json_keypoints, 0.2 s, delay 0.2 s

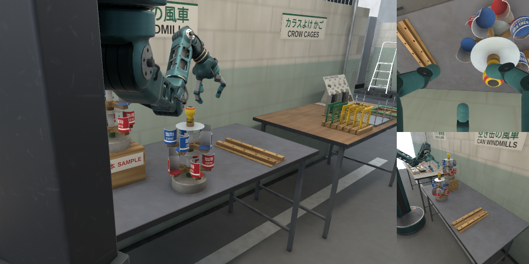R 686 88 416, 38 10 -92, -36 93 -5, 69, tips 0 -43 152, 38 22 152, -37 22 152. Base. Camera -356 -364 643, 86 40 -32, 43 -90 2
{"arm": {"points": [641.2, 75.6, 526.9, 702.5, 45.8, 418.4, 670.3, 129.2, 414.3], "thumb": [0.0, -42.7, 152.1], "index": [37.5, 21.7, 152.1], "middle": [-37.3, 21.5, 152.0]}, "base": [0.0, 0.0, 0.000]}

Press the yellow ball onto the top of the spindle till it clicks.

{"arm": {"points": [644.5, 4.4, 526.6, 707.0, -25.8, 418.9, 674.8, 57.7, 414.1], "thumb": [0.0, -42.5, 152.0], "index": [37.3, 22.0, 152.0], "middle": [-37.5, 21.5, 152.0]}, "base": [0.2, 0.0, 0.000]}
